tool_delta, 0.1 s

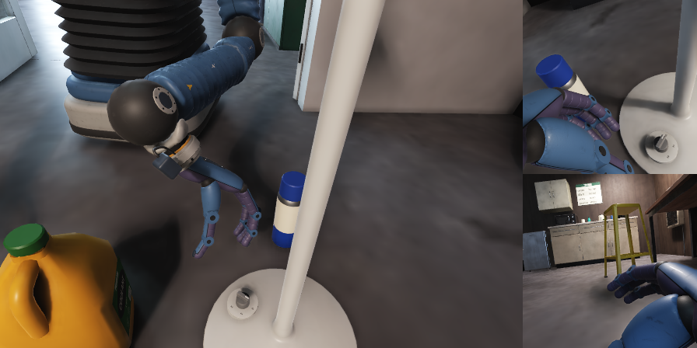R -519 325 219, 75 46 -48, -30 -40 -86, 116, tips 15 -27 139, 23 111 142, 6 111 142, -11 111 137. L -41 367 294, 6 92 -39, -86 -15 -49, 66, tips 15 -1 143, 23 -82 142, 6 -82 142, -10 -83 137. Camera 490, 4 60 80, 100 -7 0

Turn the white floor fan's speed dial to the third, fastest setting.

R503506499500500500500 L504503499500501500499t500500499i500500500m500500500r500500500
